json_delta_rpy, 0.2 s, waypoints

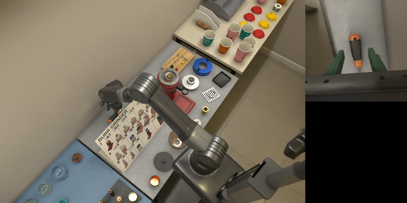R 655 151 93, -2 26 -97, 100 6 0, 50. Base. Camera 37 448 1450, 32 -35 -88, -69 -73 3

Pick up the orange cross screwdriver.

{"arm": {"position": {"x": -0.1, "y": 4.2, "z": -38.1}, "rotation": {"roll": 0.6, "pitch": -0.3, "yaw": 3.0}}, "base": {"forward": -0.1, "left": 0.1, "turn_left": 0.0}}
